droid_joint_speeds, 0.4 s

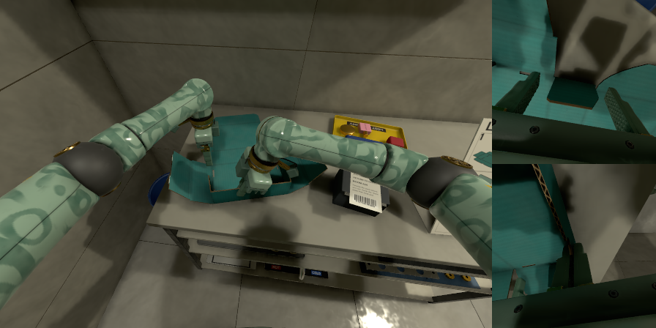R joints 80 24 -78 98 102 -88 -1, 496 2 56, -4 38 -92, -99 -12 -1, 3. L joints 85 6 -66 43 96 -109 -15, 666 110 40, 0 0 -100, 99 11 0, 90. Torso joints 196. Base. Head -2 50. Camera 209 -3 513, 64 -2 -77, -3 -100 0

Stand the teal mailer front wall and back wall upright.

[0.00, 0.00, 0.00, 0.00, 0.00, 0.00, 0.00, 1.00, -0.05, 0.15, -0.01, 0.37, 0.09, -0.14, 0.26, 0.18, 0.000, 0.000, 0.000, 0.000, 0.00, 0.00]
